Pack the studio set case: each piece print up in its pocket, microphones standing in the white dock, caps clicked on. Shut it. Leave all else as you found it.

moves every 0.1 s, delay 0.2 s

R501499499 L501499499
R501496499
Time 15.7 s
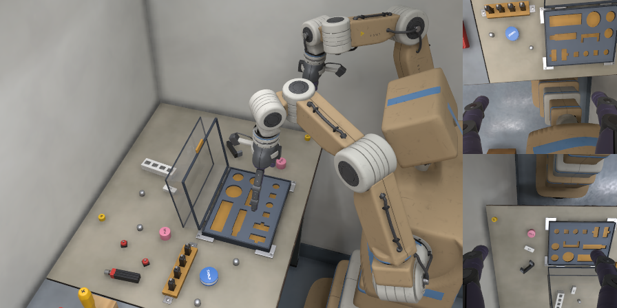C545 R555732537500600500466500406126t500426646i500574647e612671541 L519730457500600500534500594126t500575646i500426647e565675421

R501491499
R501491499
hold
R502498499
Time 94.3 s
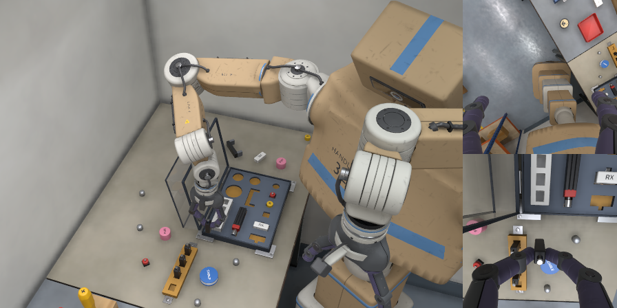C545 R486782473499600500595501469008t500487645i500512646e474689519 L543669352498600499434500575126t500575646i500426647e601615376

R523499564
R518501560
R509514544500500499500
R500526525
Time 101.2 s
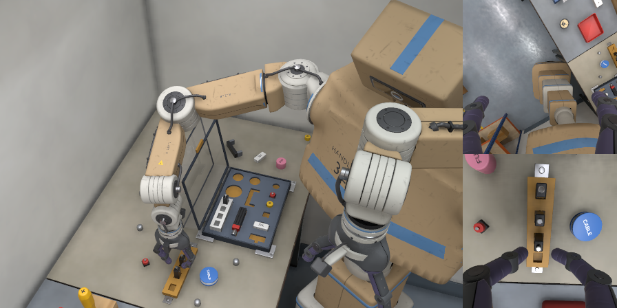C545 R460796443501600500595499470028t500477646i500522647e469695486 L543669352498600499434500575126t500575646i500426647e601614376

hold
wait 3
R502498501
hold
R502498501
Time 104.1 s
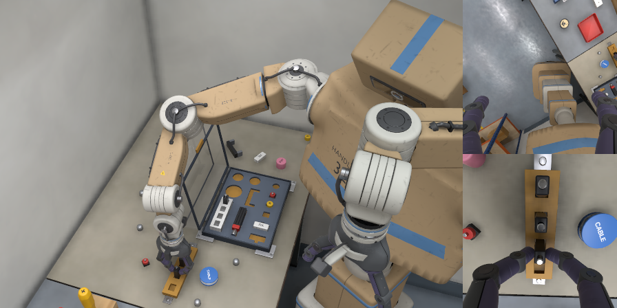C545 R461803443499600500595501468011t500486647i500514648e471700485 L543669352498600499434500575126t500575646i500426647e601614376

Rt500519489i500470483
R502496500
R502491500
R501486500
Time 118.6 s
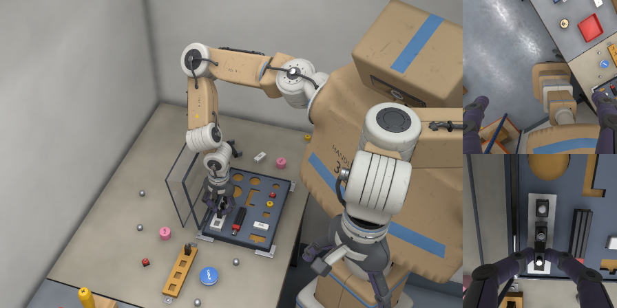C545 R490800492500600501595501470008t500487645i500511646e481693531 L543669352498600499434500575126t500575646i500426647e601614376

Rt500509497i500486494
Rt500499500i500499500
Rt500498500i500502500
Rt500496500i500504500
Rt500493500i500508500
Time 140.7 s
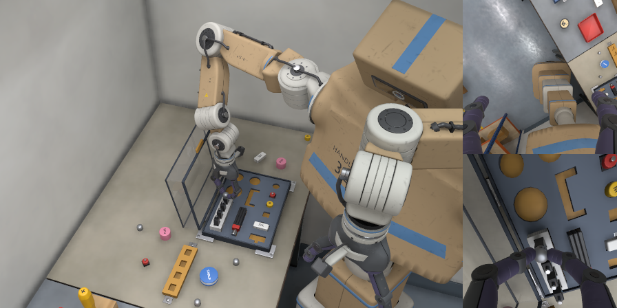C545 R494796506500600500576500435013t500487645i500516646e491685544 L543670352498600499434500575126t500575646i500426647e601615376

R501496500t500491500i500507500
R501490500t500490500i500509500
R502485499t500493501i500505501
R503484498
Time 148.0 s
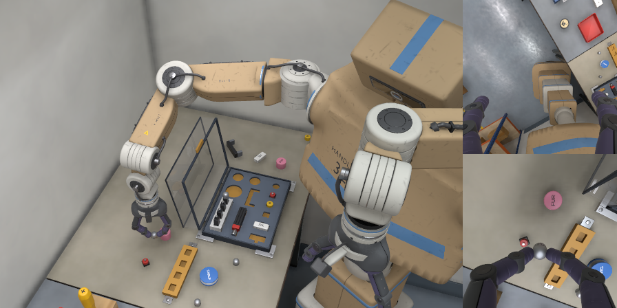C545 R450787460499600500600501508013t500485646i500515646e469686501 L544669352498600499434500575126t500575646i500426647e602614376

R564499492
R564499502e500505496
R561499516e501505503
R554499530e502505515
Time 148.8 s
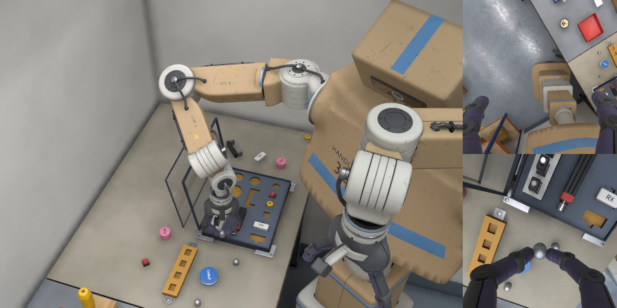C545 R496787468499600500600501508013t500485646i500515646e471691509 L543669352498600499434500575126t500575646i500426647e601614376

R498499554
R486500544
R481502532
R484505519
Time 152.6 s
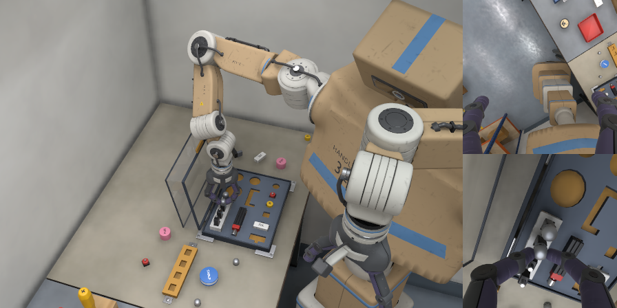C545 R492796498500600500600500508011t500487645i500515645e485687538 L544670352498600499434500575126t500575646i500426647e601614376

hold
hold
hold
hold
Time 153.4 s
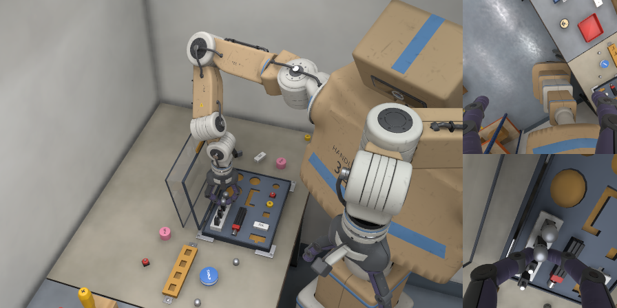C545 R492797498500600500600500508010t500487645i500514645e485688537 L544669352498600499434500575126t500575646i500426647e601614376

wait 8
R501498500t500514494i500480491
R501496499t500501500i500498500
R501496499t500498500i500502500
Rt500496500i500503500
R501493500t500492500i500507500
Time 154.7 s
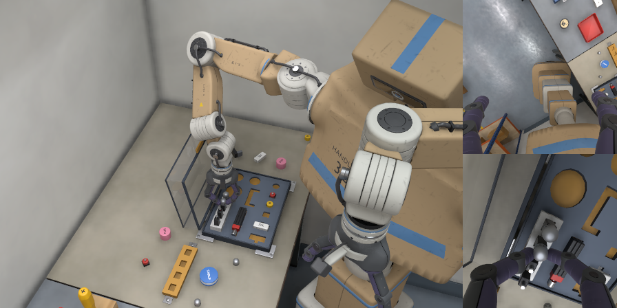C545 R492796498500600500600500508013t500485645i500515646e485688537 L543669352498600499434500575126t500575646i500426647e601614376

R501489500t500491500i500509500
R501485500i500506501
R502485498t500497501
R503490488
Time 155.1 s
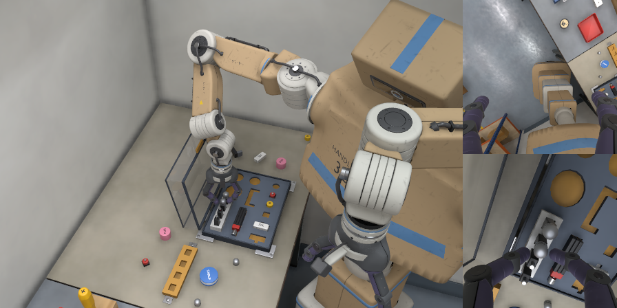C545 R492794498500600500600500508029t500477645i500523646e486686539 L543669352498600499434500575126t500575646i500426647e601614376

R504497476
R498502461500503500500
R492504450500506500500
R488505443500508500500
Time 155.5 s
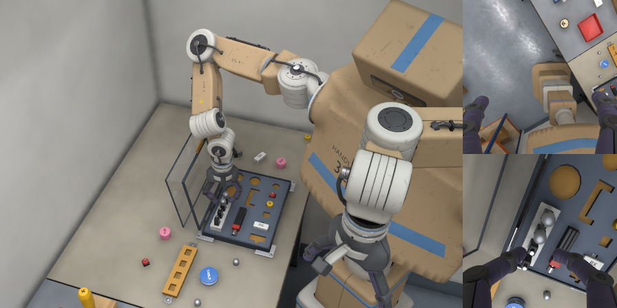C545 R493791491500600500600500508033t500475646i500524647e481689531 L544669352498600499434500575126t500575646i500426647e601614376

R487504439500510500500
R487504441500511500500
R486504440500511500500
R486504441500511500500
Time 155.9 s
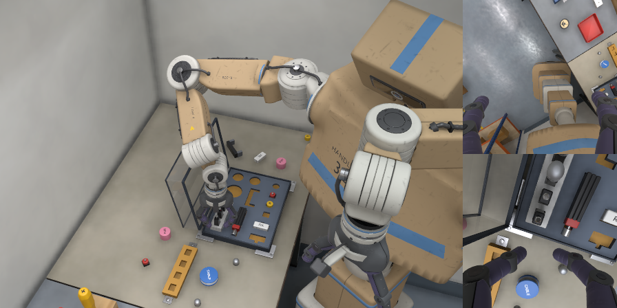C545 R487793468500600500600500495032t500475646i500524647e471694507 L543669352498600499434500575126t500575646i500426647e601614376

R485504439500511500500e498505441
R486504441500511501500
R486505442500510501500
R489508450500508501500
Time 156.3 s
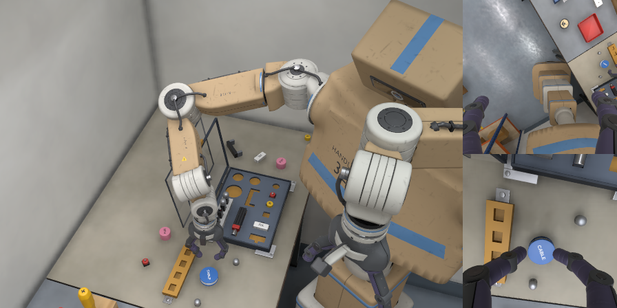C545 R481796443501600500598499479032t500475646i500524647e470697483 L543669352498600499434500575126t500575646i500426647e601614376

R491511461499505501500
R494513475
R497513489
R500509497
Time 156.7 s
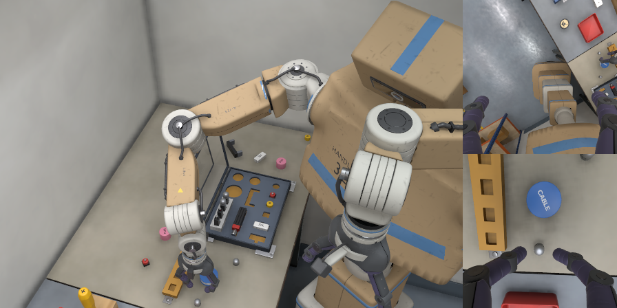C545 R476800424501600500595499469032t500475646i500524647e475701467 L543669352498600499434500575126t500575646i500426647e602614376

hold
hold
R501499501500500500500
hold
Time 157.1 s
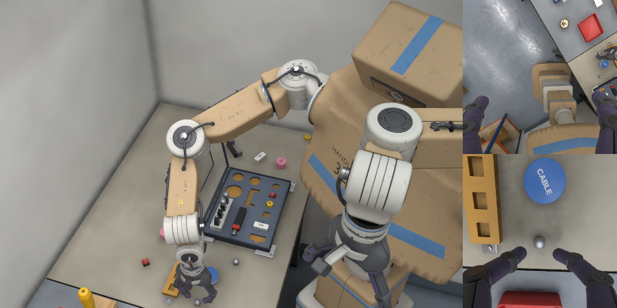C545 R475804422500600500595500470032t500475646i500524647e476702466 L543669352498600499434500575126t500575646i500426647e602614376

hold
R502498500
hold
R501501501
R501506502500500501500
R502509502
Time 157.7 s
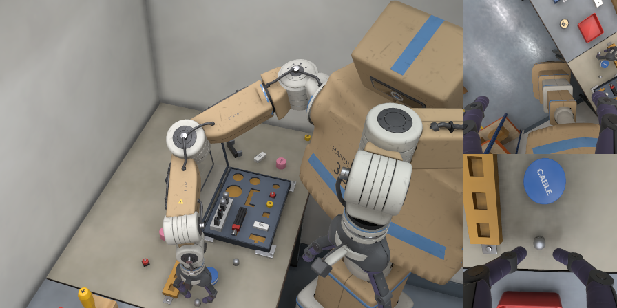C545 R475804422500600500595500470032t500475646i500524647e476703466 L543669352498600499434500575126t500575646i500426647e601614376

R502510502
R501509501
R501507500
R501504500
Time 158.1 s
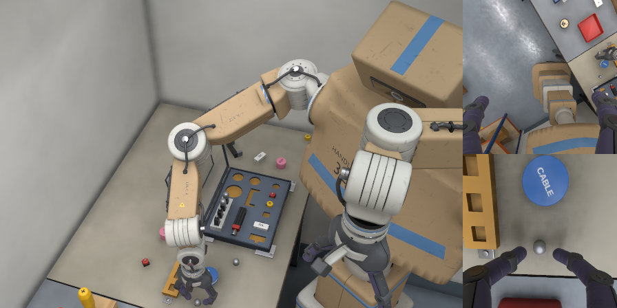C545 R475808423500600500595500470032t500475646i500524647e477705466 L543669352498600499434500575126t500575646i500426647e601614376

hold
hold
hold
hold
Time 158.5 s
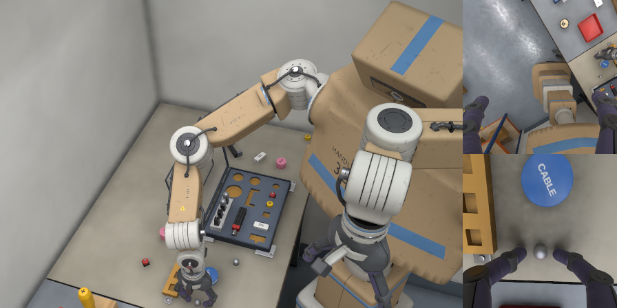C545 R475810423500600500595500470032t500475646i500524647e477706465 L543669352498600499434500575126t500575646i500426647e601614376

Rt500506500i500495500
hold
Rt500506500i500495500
Rt500506500i500495500
Rt500506500i500495500
Rt500506500i500495500
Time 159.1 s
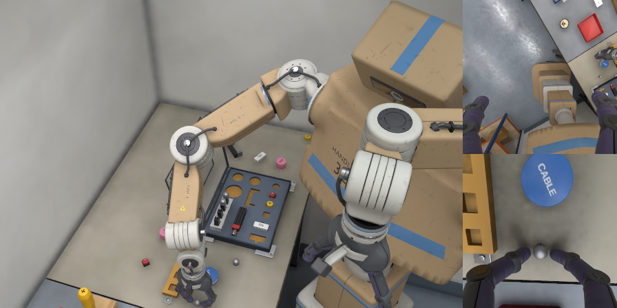C545 R475810423500600500595500470021t500481646i500519647e477706465 L543669352498600499434500575126t500575646i500426647e601614376

Rt500501500i500499500
Rt500504498i500493498
Rt500508496i500488495
Rt500511495i500484493
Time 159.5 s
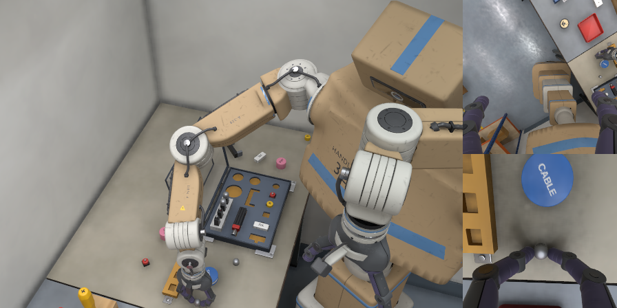C545 R475810423500600500595500470015t500485647i500517647e477706465 L543669352498600499434500575126t500575646i500426647e601614376

R502497500t500510496
R502487500t500510496
R501473501
R502460507
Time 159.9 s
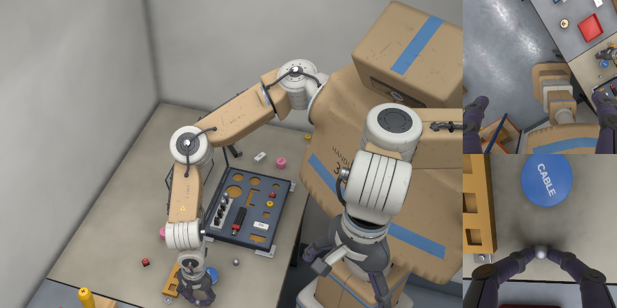C545 R475808423500600500595500470013t500486646i500516646e477705466 L543669352498600499434500575126t500575646i500426647e601614376

R504452515e485470520
R509457531
R513468546
R516483557
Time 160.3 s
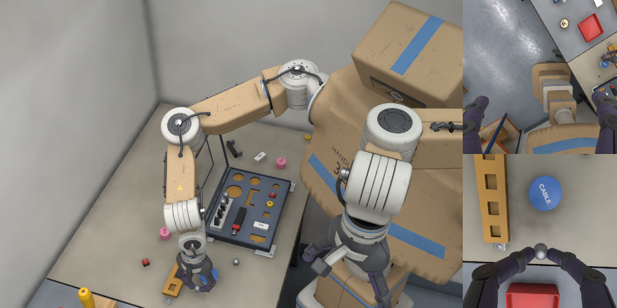C545 R477792429499600499595501470013t500486646i500516646e471695475 L543669352498600499434500575126t500575646i500426647e602614376

R516493560
R517498561501501499500
R517499561
R517499561
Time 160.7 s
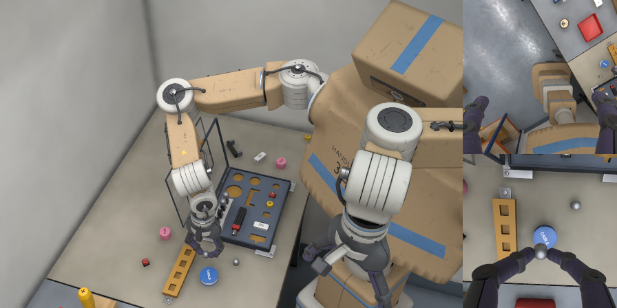C545 R482787452499600499595501469013t500486646i500516646e469692497 L543669352498600499434500575126t500575646i500426647e601614376

R516499559
R512499551
R508499542
R502503529
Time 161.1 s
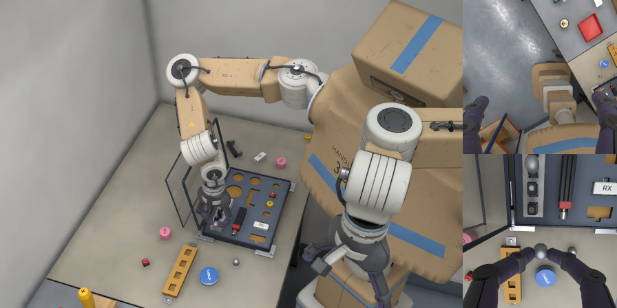C545 R488787476499600499595500469013t500486646i500516646e475691520 L544669352498600499434500575126t500575646i500426647e601614376

R497506516
R497505506
hold
R501499500
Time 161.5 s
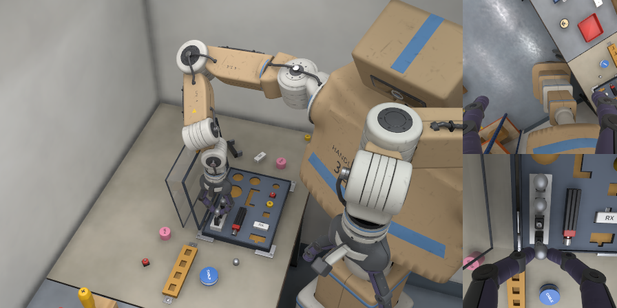C545 R487790485500600500595500469013t500486646i500516646e479690528 L543669352498600499434500575126t500575646i500426647e601614376

hold
hold
R501503500
R501508500
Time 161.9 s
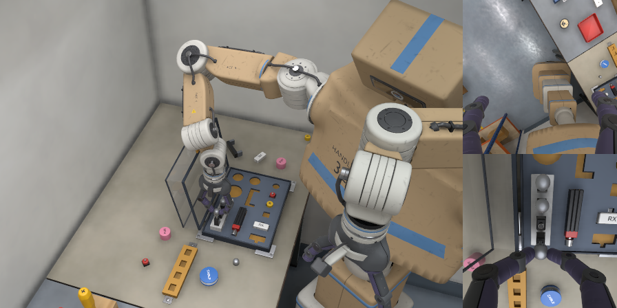C545 R487790485500600500595500469013t500486646i500516646e479690528 L543669352498600499434500575126t500575646i500426647e601614376

R501508500
R502504500
R502502500
R502502500
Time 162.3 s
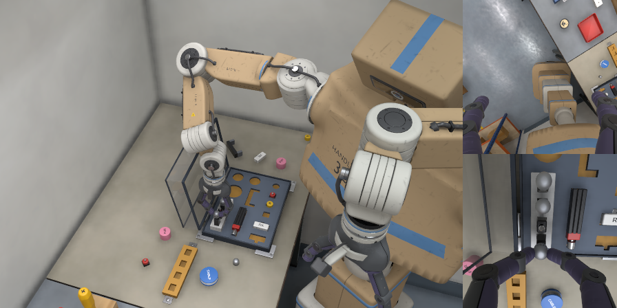C545 R487793485500600500595500469013t500486646i500516646e479691528 L543669352498600499434500575126t500575646i500426647e601614376

hold
R501500500
hold
hold
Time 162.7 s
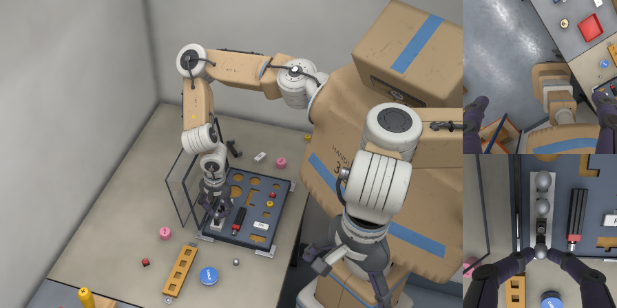C545 R487794485500600500595500469013t500486646i500516646e479691527 L543669352498600499434500575126t500575646i500426647e601614376

R502499500t500513495i500481493
R502500500t500520490i500471485
R501501500t500525487i500465480
R501502500i500464479
R501503500
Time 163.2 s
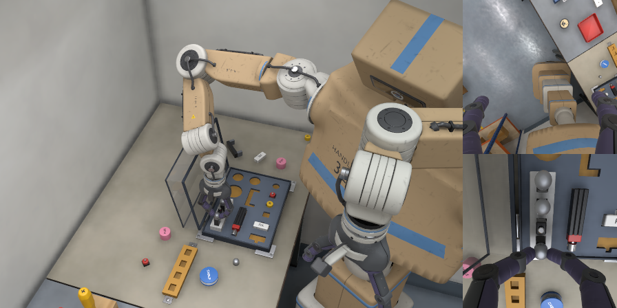C545 R487795485500600500595500469011t500487646i500515646e479692527 L543669352498600499434500575126t500575646i500426647e601614376

R501504500
R501506500
R501507501e497500496
hold
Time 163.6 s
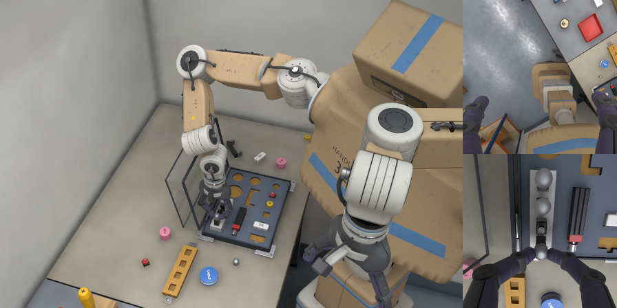C545 R487796484500600500595500469011t500487645i500515646e478692527 L544669352498600499434500575126t500575646i500426647e601614376

hold
hold
R502502500t500513494i500480492
R501500500t500501500i500499500
R501500500t500498500i500502500
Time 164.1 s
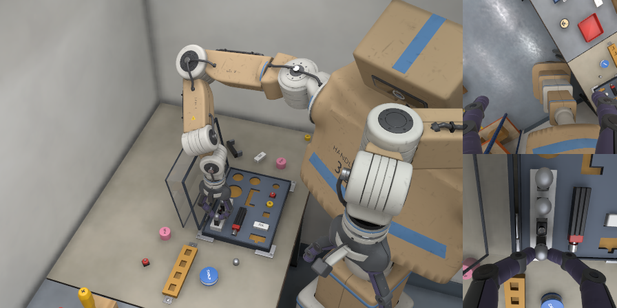C545 R487796484500600500595500469012t500487645i500516646e478691526 L544670352498600499434500575126t500575646i500426647e601614376

Rt500496500i500504500
R502496500t500496500
R502490500
R502485499t500497500
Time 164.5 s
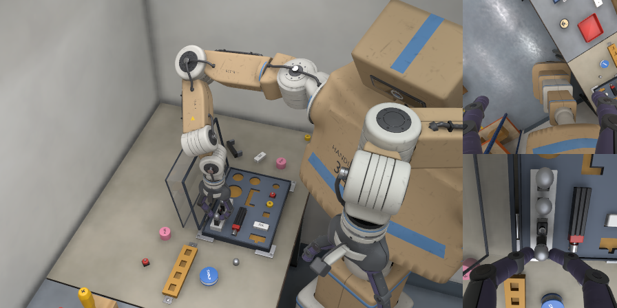C545 R487796485500600500595500469019t500483646i500519646e478691526 L543669352498600499434500575126t500575646i500426647e601614376

R503484499t500497500
R510485497
R520487494
R531491490
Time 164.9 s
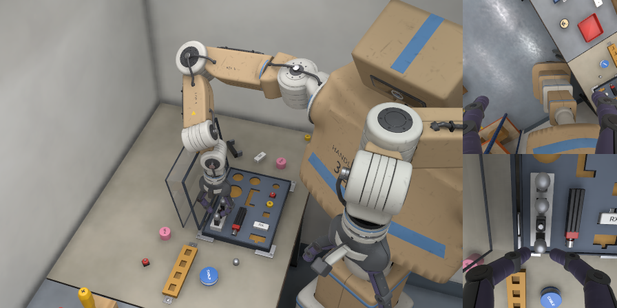C545 R488790484500600500595500469023t500480646i500520646e478689528 L543669352498600499434500575126t500575646i500426647e601614376

R535496488
R532498490
R523499493
R513499496
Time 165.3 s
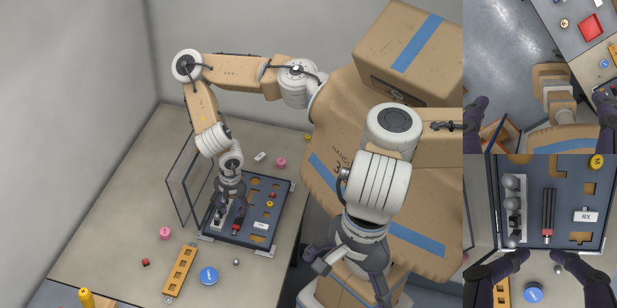C545 R501788480499600500595500469024t500479646i500520646e475693520 L544669352498600499434500575126t500575646i500426647e601614376

hold
hold
hold
hold
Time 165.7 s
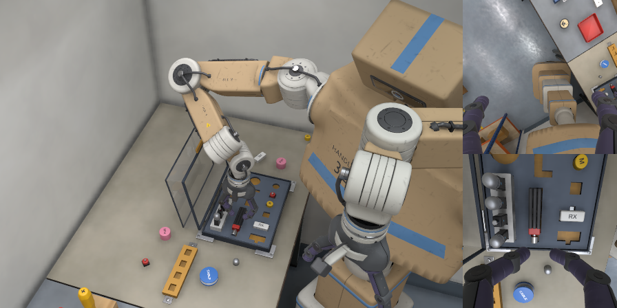C545 R504788479500600500595500469024t500479646i500520646e474695517 L543669352498600499434500575126t500575646i500426647e601614376

R502494499e501499502 L502495500e499496500
R502486500e504496505 L502487500e499489500
R502478500e505491507 L503478500e498482501
R502473500e505487506 L503473500e497479502
R502471500e504484505 L502471500e497478502
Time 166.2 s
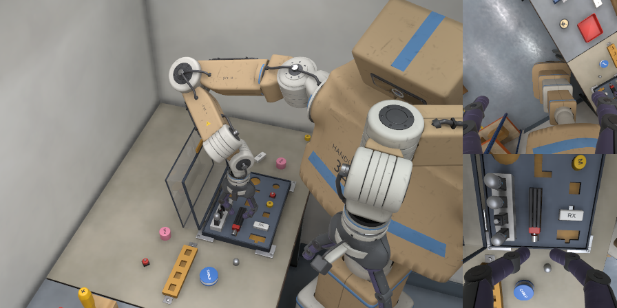C545 R504784479500600500595500469024t500479646i500520646e475693518 L543666352498600499434500575126t500575646i500426647e602610376

R501472500e504483504 L502473500e498477501
R501475500e504484504 L502476500e498478500
R501476500e504484503 L502477499e497479500
R502480500e505486504 L502480499e496479498
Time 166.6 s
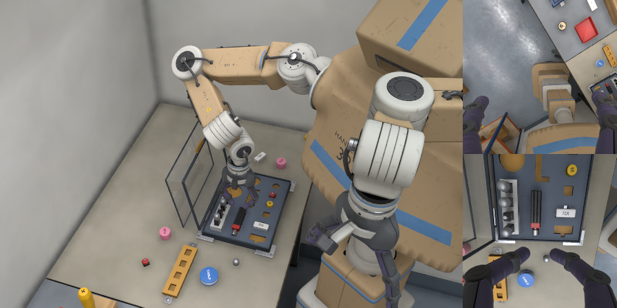C545 R504773479500600500595500469024t500479646i500520646e477686520 L544655352498600499434499575126t500575646i500426647e602600377

R502486500e505492504 L502486500e497484497
Re504499503
hold
hold
